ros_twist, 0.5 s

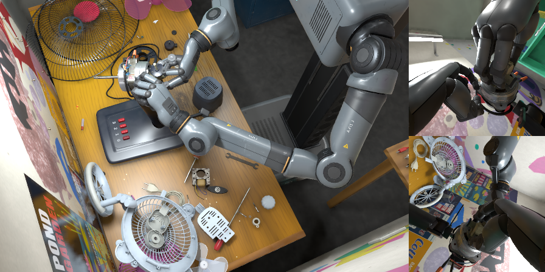R 576 9 408, 94 -20 -28, 21 98 -1, 29, tips 16 24 123, 26 70 125, 6 70 126, -14 43 57. L 643 44 423, 65 -66 -38, -7 44 -89, 4, tips 17 -32 108, 25 -61 109, 6 -44 75, -13 -41 66. Base. Camera 675 588 1384, -16 -35 -93, -95 32 4

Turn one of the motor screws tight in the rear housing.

right_twist: {linear: {x: 0.000, y: 0.000, z: 0.000}, angular: {x: 0.00, y: 0.00, z: 0.00}}
right_gripper: {position: 0.014}
right_thumb: {thumb_x: 0.000, thumb_y: 0.000, thumb_z: 0.000}
right_index: {index_x: 0.000, index_y: 0.000, index_z: 0.000}
right_middle: {middle_x: 0.000, middle_y: 0.000, middle_z: 0.000}
right_ring: {ring_x: 0.000, ring_y: 0.000, ring_z: 0.000}
left_twist: {linear: {x: 0.008, y: -0.016, z: 0.001}, angular: {x: 0.00, y: 0.00, z: 0.00}}
left_gripper: {position: 0.004}
left_thumb: {thumb_x: 0.000, thumb_y: 0.000, thumb_z: 0.000}
left_index: {index_x: 0.000, index_y: 0.000, index_z: 0.000}
left_middle: {middle_x: 0.000, middle_y: 0.000, middle_z: 0.000}
left_ring: {ring_x: 0.000, ring_y: 0.000, ring_z: 0.000}
cmd_vel: {linear: {x: 0.000, y: 0.000}, angular: {z: 0.004}}
